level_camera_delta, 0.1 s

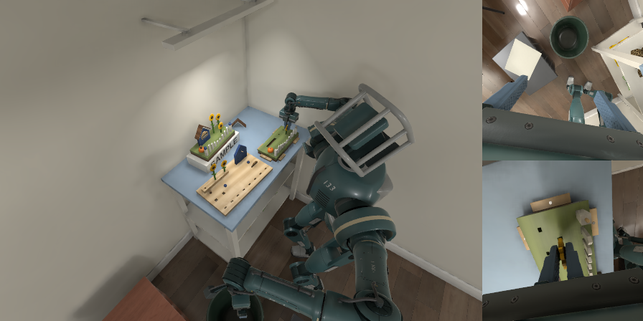R 242 969 1124, 0 100 0, 79 0 -62, 12. L -44 821 165, 0 100 0, -7 0 100, 110. Base. Camera 1060, -4 75 66, 100 6 0

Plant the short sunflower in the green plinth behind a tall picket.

R500507500500500500488 L500501500 B500500500
